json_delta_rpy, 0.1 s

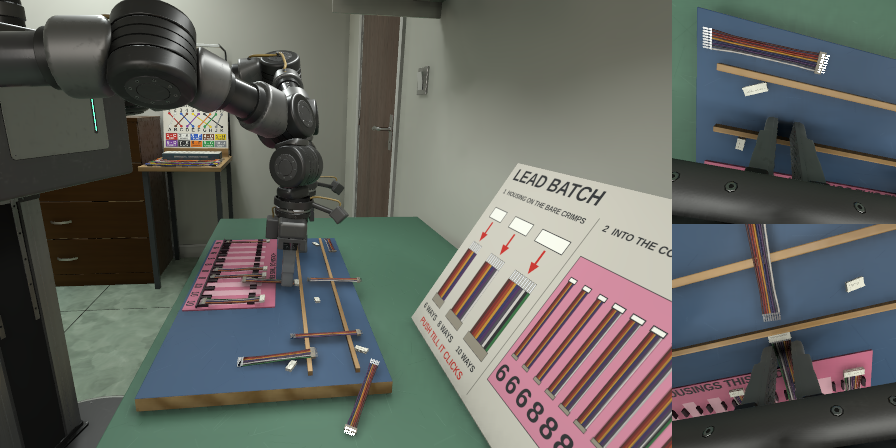R 546 18 35, -9 -2 -100, 31 -95 0, 17. L 526 203 32, 1 0 -100, 31 -95 0, 15. Camera 750 -638 339, -16 95 -28, 98 18 2

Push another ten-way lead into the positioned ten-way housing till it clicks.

{"right": {"position": {"x": 2.3, "y": 0.9, "z": 0.1}, "grip": 0.00}, "left": {"position": {"x": -1.4, "y": -1.2, "z": -2.0}}}
